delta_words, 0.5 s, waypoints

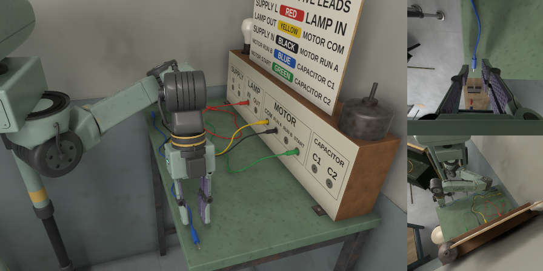R -13 444 434, 7 98 -20, 95 0 32, 27. Base. Camera 504, 1 52 86, 100 -1 0

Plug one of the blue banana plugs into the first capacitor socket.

R left 2 down 40 near 4 cw 3 B500500500
